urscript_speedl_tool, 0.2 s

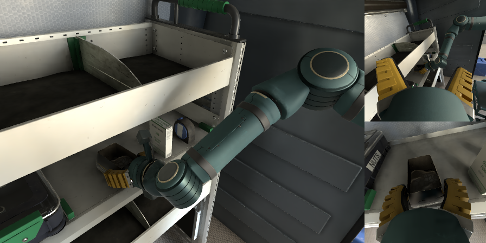R -114 412 418, -64 43 63, 70 0 71, 66. L -125 122 68, 31 7 95, 86 42 -31, 87. Camera 1261, 3 54 84, 100 -5 0

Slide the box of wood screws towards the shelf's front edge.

speedl(in_tool([-0.034, 0.033, -0.040, 0.00, 0.00, 0.00]), a=5) # right
rq_move(142) # right
speedl(in_tool([0.000, 0.000, 0.000, 0.00, 0.00, 0.00]), a=5) # left
rq_move(0) # left
